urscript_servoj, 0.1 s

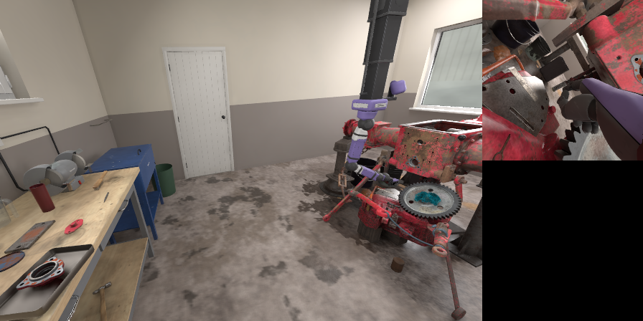R joints 29 -14 89 -31 -20 -30, 407 -62 507, 39 -18 -90, 87 38 30, 0, tips 32 78 94, 29 110 116, 5 29 74, -8 26 68, -19 29 65. Torso joints 105. Base. Camera -1375 -1169 1474, 24 90 -36, 96 -28 -5
servoj([0.5076, -0.2476, 1.5600, -0.5395, -0.3479, -0.5320])
rq_move(255)
set_thumb([0.032, 0.078, 0.094])
set_index([0.029, 0.110, 0.116])
set_middle([0.005, 0.029, 0.074])
set_ring([-0.008, 0.026, 0.068])
set_little([-0.019, 0.029, 0.065])
set_torso([0.105])
set_base([0.000, 0.000, 0.0000])

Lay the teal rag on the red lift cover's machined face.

servoj([0.5591, -0.3333, 1.6793, -0.4794, -0.2569, -0.5655])
set_middle([0.006, 0.029, 0.074])
set_ring([-0.009, 0.027, 0.069])
set_little([-0.018, 0.029, 0.065])
set_base([0.000, 0.000, 0.0001])
